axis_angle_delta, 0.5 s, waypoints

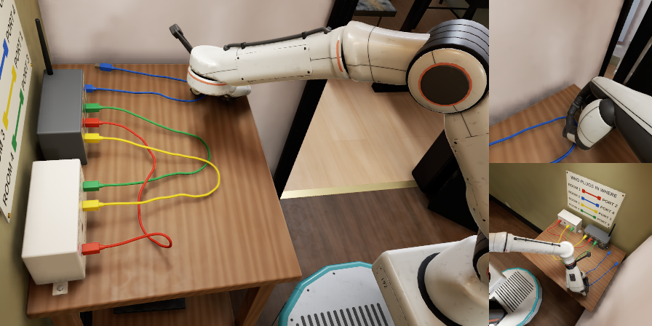R 484 -604 -1, 26 -41 -87, -84 -54 0, 0, tips 25 57 155, 26 74 157, 10 63 90, -14 60 80, -31 59 72. Base. Camera 673 212 717, -25 -60 -76, -96 21 16

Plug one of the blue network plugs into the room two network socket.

position: -3.0 4.9 -0.1; rotation: 0.04 0.03 -1.00 5.9; thumb: 0.2 1.7 -1.0; index: 0.4 -1.7 -1.1; middle: 0.0 0.1 -0.1; ring: 0.0 0.2 -0.1; little: 0.1 -0.1 0.1
